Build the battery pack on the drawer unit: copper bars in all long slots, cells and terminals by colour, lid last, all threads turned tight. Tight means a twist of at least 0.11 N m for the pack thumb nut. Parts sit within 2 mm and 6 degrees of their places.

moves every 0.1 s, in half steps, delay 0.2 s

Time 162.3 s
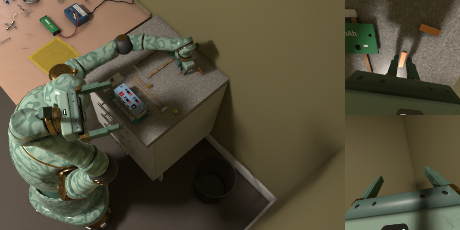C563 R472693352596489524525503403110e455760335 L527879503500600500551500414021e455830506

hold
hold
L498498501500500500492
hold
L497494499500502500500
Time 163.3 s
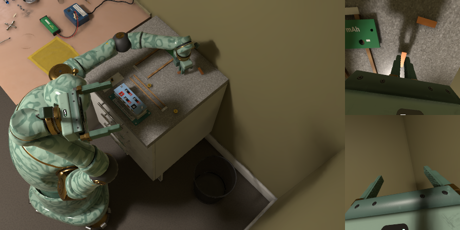C563 R472693352596489524525503403110e456760335 L523874500501600500544500410011e453829508

L409474431499552503500
L406478428499554503500
L404478429499554503500
L404478429499554503500
L406478428497554503500
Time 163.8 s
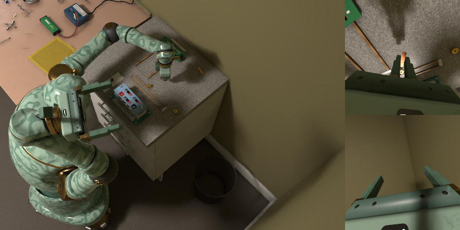C563 R472693352596489524525503403110e456760335 L501866483501600501500501400011e441826519

L406478428497554503500
L404478429499554503500e498496501
L404484429501554502500
L409494431499554503500
L424498443499544503500
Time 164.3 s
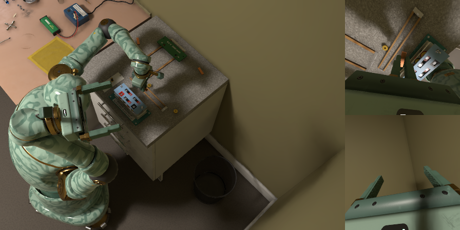C563 R472693352596489524525503403110e456760335 L476860464501600501452501412011e437823523

L441500455499534503500
L464504473499522503500
L483510487
L493510494
hold
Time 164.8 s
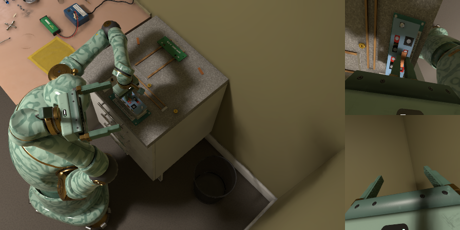C563 R472693352596489524525504403110e456760335 L460861453500600500427501431011e441823520

hold
hold
L500502500488502502500
L499504498479502506500
L499506498482500504500
L499506498
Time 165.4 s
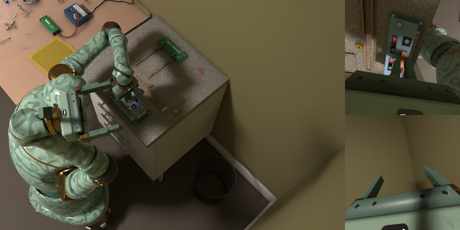C563 R472693352596489524525504403110e456760335 L460862452499600497427497432011e440826520

L499502503
L498502505
L498502505506500498500
L499504503514502497500
L499504503518500496500
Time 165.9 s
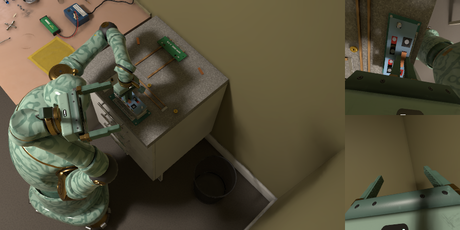C563 R472693352596489524525504403110e456760335 L460863452498599489427491432011e436829523

L498504501514500497500
L498502501508500499500
hold
hold
L498500501500500500500
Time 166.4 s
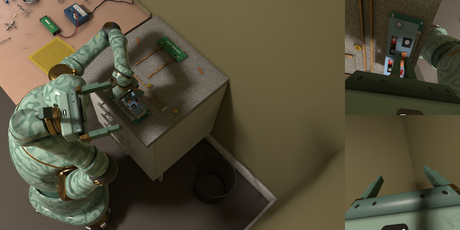C563 R472693352596489524525504403110e456760335 L460864452500600500427500432011e441826520

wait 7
L500498500500500500510
L500500500500500500505
hold
L499490503
L498474507502502499508
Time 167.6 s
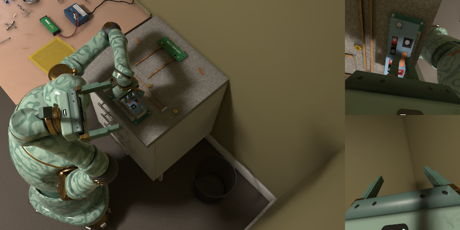C563 R472693352596489524525503403110e456760335 L460864452500600500427500432016e441826520

L499468526502504499500
L501472551500508500500
L506484581500512500500
L509494605501518502500
L508502621500520500500
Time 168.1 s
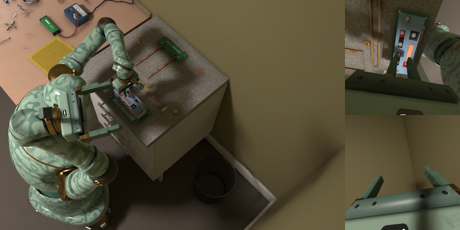C563 R472693352596489524525504403110e456760335 L461858460500600500424500435024e435822523

L507510625502520499500
L508514627502520499500
L510516626502520499500
L510516626502520499500
L510516626502520499500
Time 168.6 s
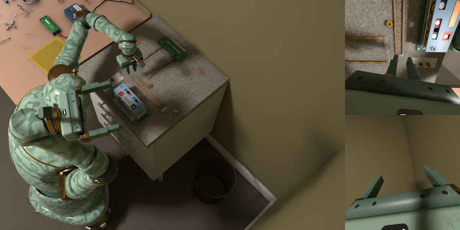C563 R472693352596489524525503403110e456760335 L463860492500600499413500450024e409822534

L510516626503520501500
L510516626504520501500
L510516626504520499500
L510516626502520499500
L507518612503518501500
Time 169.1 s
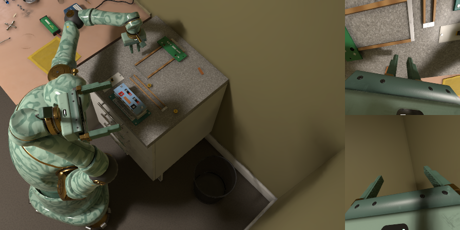C563 R472693352596489524525503403110e456760335 L466864526500600499406500467024e396825536

L505520590504514501500
L505522560504510499500
L503526531502506499500
L502522510
hold
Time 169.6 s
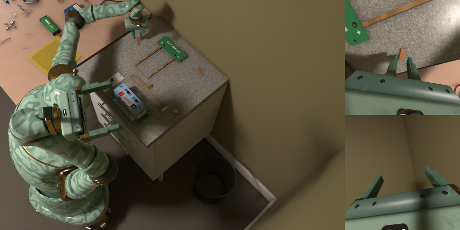C563 R472693352596489524525503403110e456760335 L467870549500600500402500480024e397826536

hold
hold
L500502500500500500497
L500520500
L499536498
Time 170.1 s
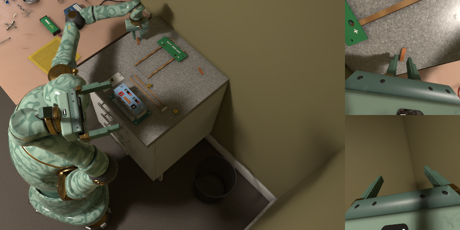C563 R472693352596489524525503403110e456760335 L467872550500600500402500480024e397826536

L497534499
L497522499
L499510498
hold
hold
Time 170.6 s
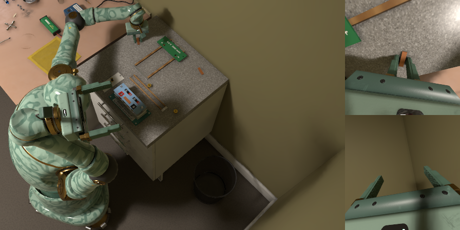C563 R472693352596489524525503403110e456760335 L467879550500600500402500480021e397828536

hold
L500498500
L500494500500500500495
hold
hold
hold
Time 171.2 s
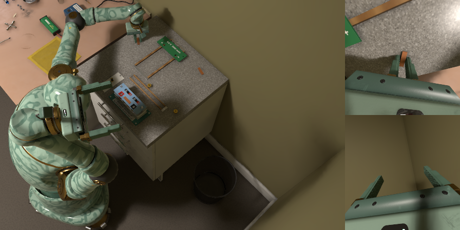C563 R472693352596489524525503403110e456760335 L467879550500600500402500480016e397828536

L499498498500500500492
hold
L499496498
L497482486500496500500
L497464467499494498497
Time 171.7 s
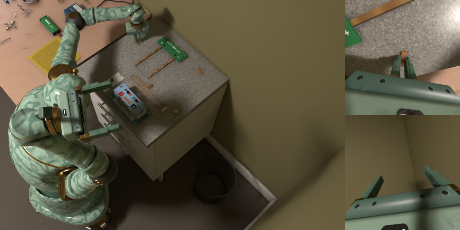C563 R472693352596489524525503403110e456760335 L467878550500600500402500480011e397828536

L494456438499488498504
L491458412500484500500
L491466393500480500500
L492472384498480501500
L490476378498478501500
